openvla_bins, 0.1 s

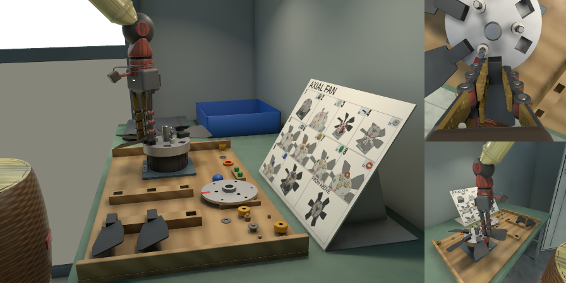R -180 -22 1020, 3 96 28, 64 20 -74, 19. Base. Camera 387, -3 -96 -28

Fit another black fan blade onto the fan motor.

128 130 129 128 128 128 22 128 128 128
